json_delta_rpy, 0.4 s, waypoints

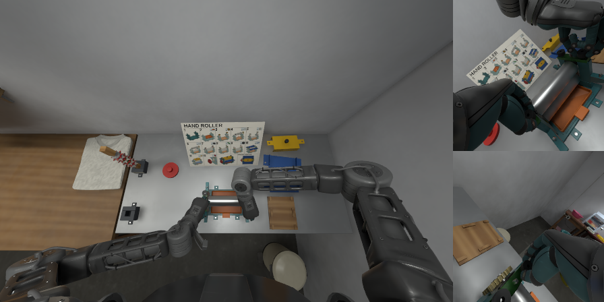R 224 -106 970, 0 -1 -100, -95 -32 0, 16, tips 14 30 124, 24 61 126, 5 61 125, -10 40 60. L 224 104 969, 1 0 -100, -95 31 -1, 16, tips 16 -30 125, 23 -61 125, 5 -61 125, -10 -40 61. Base. Head 0 69. Camera 216 0 1722, 36 0 -93, 0 -100 0

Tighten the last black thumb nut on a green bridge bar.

{"right": {"position": {"x": -2.1, "y": 0.2, "z": -0.1}, "rotation": {"roll": 0.5, "pitch": 0.2, "yaw": -48.2}, "grip": 0.01, "thumb": {"thumb_x": 3.1, "thumb_y": 26.9, "thumb_z": -10.0}, "index": {"index_x": -2.5, "index_y": -12.7, "index_z": -5.0}, "middle": {"middle_x": -0.1, "middle_y": -11.1, "middle_z": -4.8}, "ring": {"ring_x": 0.0, "ring_y": 1.0, "ring_z": -3.7}}, "left": {"position": {"x": 0.3, "y": 1.4, "z": -0.2}, "rotation": {"roll": -0.4, "pitch": 0.2, "yaw": -48.6}, "grip": 0.02, "thumb": {"thumb_x": 0.6, "thumb_y": -26.9, "thumb_z": -10.0}, "index": {"index_x": -1.4, "index_y": 11.1, "index_z": -3.6}, "middle": {"middle_x": 0.1, "middle_y": 11.6, "middle_z": -5.8}, "ring": {"ring_x": 0.0, "ring_y": -1.0, "ring_z": -3.7}}}
